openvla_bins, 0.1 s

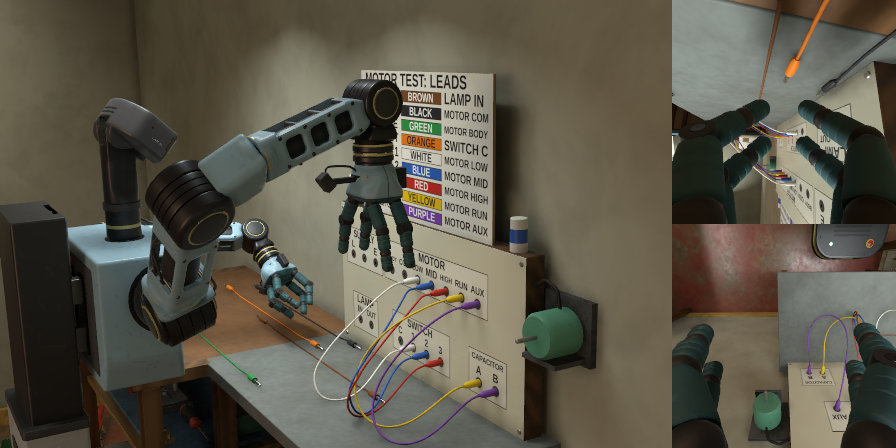R 58 41 1301, 3 98 20, -47 -17 87, 112, tips 19 -66 131, 19 66 131, -19 66 131, -19 -66 131. L -86 192 2038, 51 73 -45, 76 -15 63, 22, tips 18 19 131, 19 -19 131, -19 -19 131, -19 19 131. Base. Camera 691, -3 -98 -20

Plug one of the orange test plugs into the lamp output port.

128 128 128 128 128 128 255 128 128 128 128 128 128 128 128 128 128 128 128 130 131 129 128 128 128 51 128 128 128 128 128 128 128 128 128 128 128 128 128 128 128
